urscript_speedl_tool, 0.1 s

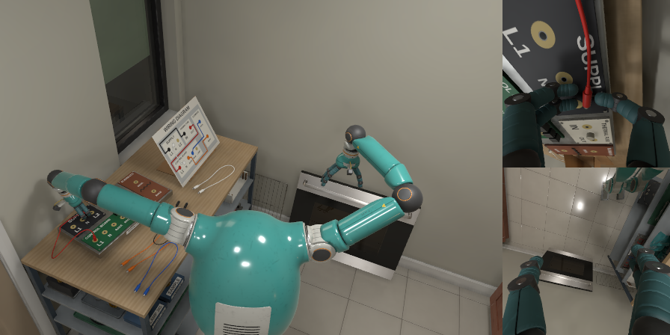R 431 1057 1192, 0 100 0, -100 0 5, 126, tips 0 -75 146, 12 74 147, -12 74 147. L -648 1345 1230, 23 97 12, -68 6 73, 21, tips 0 20 129, 12 -18 129, -12 -18 131. Base. Camera 1386, 4 64 76, 100 -7 0

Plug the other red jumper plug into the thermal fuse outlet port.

speedl(in_tool([0.000, 0.000, 0.000, 0.00, 0.00, 0.00]), a=5) # right
rq_move(0) # right
set_thumb([0.000, 0.000, 0.000]) # right
set_index([0.000, 0.000, 0.000]) # right
set_middle([0.000, 0.000, 0.000]) # right
speedl(in_tool([0.000, 0.000, 0.000, 0.00, 0.00, 0.00]), a=5) # left
rq_move(212) # left
set_thumb([0.000, 0.000, 0.000]) # left
set_index([0.000, 0.000, 0.000]) # left
set_middle([0.000, 0.000, 0.000]) # left
set_base([0.000, 0.000, 0.00])
